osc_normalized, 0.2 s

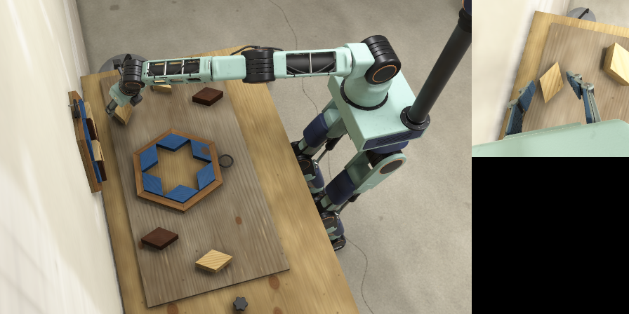R 768 -233 69, 20 -36 -91, -86 -51 1, 79. Base. Camera 753 865 1509, -18 -48 -86, -96 27 5

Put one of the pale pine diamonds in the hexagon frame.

[-0.002, 0.005, -0.048, 0.008, -0.001, -0.005, 0.03, 0.000, 0.000, 0.000]
